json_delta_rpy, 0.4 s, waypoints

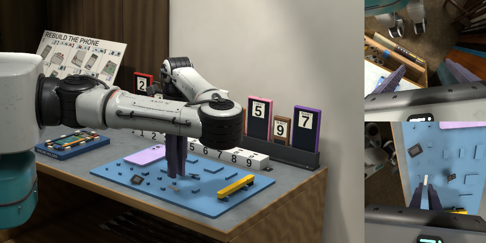R 227 -451 58, 0 0 -100, 61 -79 0, 17. L 337 159 181, 0 0 -100, 0 100 0, 128. Camera -1168 -424 639, 95 -3 -31, -3 -100 1

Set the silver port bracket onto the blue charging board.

{"right": {"position": {"x": 0.1, "y": -0.4, "z": -41.4}, "rotation": {"roll": 0.0, "pitch": 0.0, "yaw": -0.5}}, "left": {"position": {"x": 0.0, "y": 0.1, "z": 0.0}}}
